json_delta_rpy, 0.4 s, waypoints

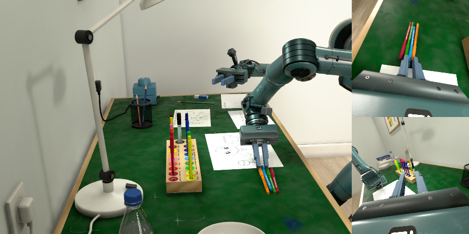R 539 -164 178, 54 84 0, 84 -54 -1, 26. L 435 197 20, -2 76 -65, 100 2 -1, 11. Base. Camera 624 1404 594, 5 -94 -33, -100 -3 -4

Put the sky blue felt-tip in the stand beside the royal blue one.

{"right": {"position": {"x": 0.0, "y": -0.1, "z": -0.2}, "rotation": {"roll": -0.1, "pitch": 0.1, "yaw": 0.0}}, "left": {"position": {"x": 0.0, "y": 0.0, "z": 2.0}, "grip": 0.00}, "base": {"forward": 0.0, "left": -0.1, "turn_left": 0.0}}
